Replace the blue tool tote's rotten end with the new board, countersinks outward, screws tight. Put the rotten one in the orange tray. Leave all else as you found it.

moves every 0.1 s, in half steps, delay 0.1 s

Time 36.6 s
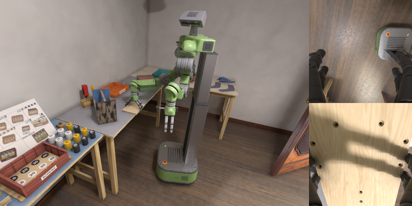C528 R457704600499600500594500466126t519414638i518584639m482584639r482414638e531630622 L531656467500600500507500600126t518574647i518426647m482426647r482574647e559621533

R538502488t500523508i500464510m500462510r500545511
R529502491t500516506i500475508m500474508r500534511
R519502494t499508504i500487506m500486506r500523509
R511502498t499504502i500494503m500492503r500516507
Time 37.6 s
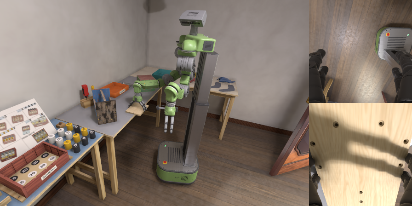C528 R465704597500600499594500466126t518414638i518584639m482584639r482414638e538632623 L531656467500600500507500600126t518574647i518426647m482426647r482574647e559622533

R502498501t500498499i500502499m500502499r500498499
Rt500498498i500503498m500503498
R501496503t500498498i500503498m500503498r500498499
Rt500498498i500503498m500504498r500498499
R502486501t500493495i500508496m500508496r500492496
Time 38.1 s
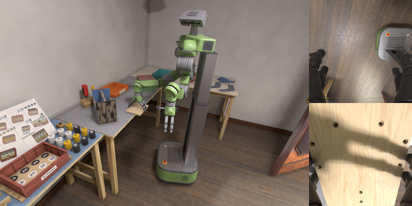C528 R465704597501600499594499466126t518411636i518587637m482587637r482411636e537631623 L531656467500600500507500600126t518574647i518426647m482426647r482574647e559622533

R500466500i500508495m500508496
R500448500t500495496i500507496m500506496r500495497
R499442502m500503498
R501454503
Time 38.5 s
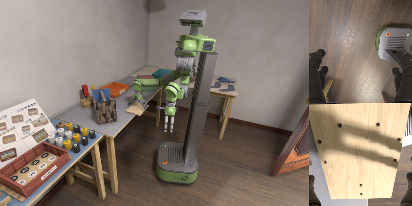C528 R465698597500600499594499466126t518404631i518596633m482596633r482403633e538630623 L531656467500600500507500600126t518574647i518426647m482426647r482574647e559622533

R502476501m500501499
R502492501r500500499
hold
hold
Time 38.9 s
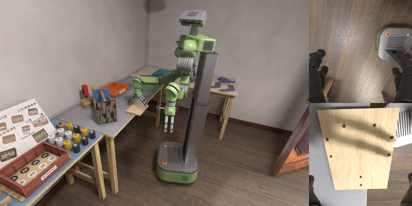C528 R465692597500600499594499466126t518403630i518598632m482596632r482403632e538628623 L531656467500600500507500600126t518574647i518426647m482426647r482574647e559622533

hold
Rr500498499
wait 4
Rt500504504i500496503m500498502r500504503
Rt500511510i500489509m500490508r500512509
Rt500518513i500481512m500482512r500519512
Rt500518512i500480512m500480512r500520512
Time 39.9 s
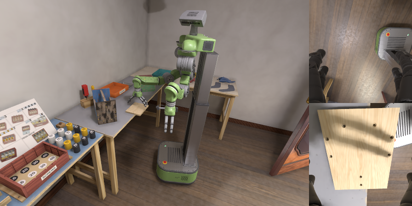C528 R465692597501600499594499466126t518408635i518594635m482594635r482406635e538628623 L531656467500600500507500600126t518574647i518426647m482426647r482574647e559622533

hold
hold
hold
Ri500499500
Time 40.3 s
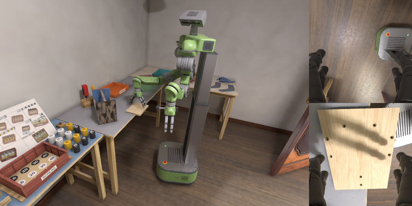C528 R465692597501600499594499466126t518425646i518575646m482575646r482425646e538628623 L531656467500600500507500600126t518574647i518426647m482426647r482574647e559622533

hold
hold
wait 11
R490480503499498502500t500504500i500496500m500496500r500503500
R476460507499496504500t500509500i500491500m500491500r500509500
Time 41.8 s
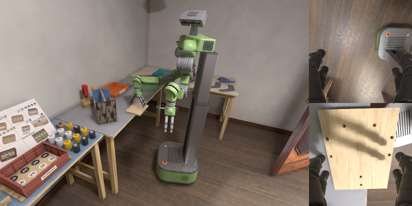C528 R465692597501600499594499466126t518426647i518574647m482574647r482426647e538628623 L531656467500600500507500600126t518574647i518426647m482426647r482574647e559622533

R461436508498494506500t500512500i500488500m500488500r500512500
R452420511495492507500t500510500i500489500m500489500r500511500
R444410510495488509500t500507500i500489500m500489500r500511500
R440412507495484509500t500505500i500489500m500489500r500511500
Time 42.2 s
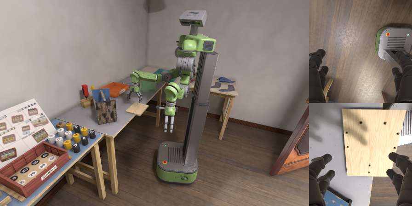C528 R456678599496600497596503471104t518439647i518560647m482560647r482440647e533623622 L531656467500600500507500600126t518574647i518426647m482426647r482574647e559622533

R439414506495480509500t500505500i500489500m500489500r500511500
R439414506495476507500t500506500i500489500m500489500r500511500
R438414508495472507500t500508500i500488500m500489500r500511500
R436416507496470505500t500508500i500490500m500490500r500510500
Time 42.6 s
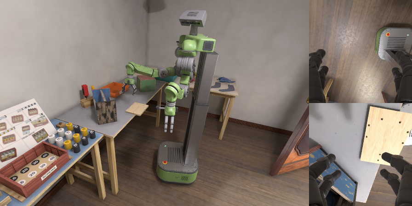C528 R444662599492599493598507484087t518445647i518548647m482548647r482452647e523614622 L531656467500600500507500600126t518574647i518426647m482426647r482574647e559622533

R435418509496466505500t500509500i500495500m500495500r500504500
R439420510496466505500t500509500i500497500m500496500r500504500
R452434511497472503500t500504500i500499500m500499500r500501500
R467452510497480501500t500508499i500483497m500482497r500518497
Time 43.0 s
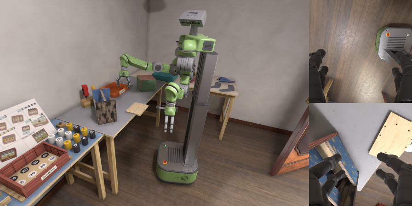C528 R429643601492599487599510510065t518458647i518539647m482539647r482461647e510600622 L531656467500600500507500600126t518574647i518426647m482426647r482574647e559622533

R485474505499488502500t500502500i500499500m500499500r500501500
Rt500507499i500494499m500494499r500507499
Rt501500500i500508501m500508501r500493501
Rr500495500
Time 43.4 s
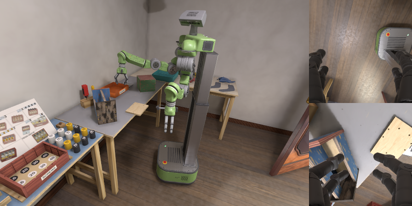C528 R426639602492599486598510517053t518464646i518532646m482532646r482468646e505594622 L531656467500600500507500600126t518574647i518426647m482426647r482574647e559622533

Rt500498500
R501500503r500497500 B505500506
B516501518
B529501533
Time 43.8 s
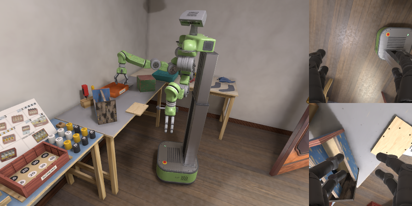C528 R425639600492599486598511518060t519462646i518538647m482538647r482463646e504594622 L532656466500600500506500600126t518574647i518426647m482426647r482574647e558622533

R492504499 B539502545
B545503552
B546504553
B542503548
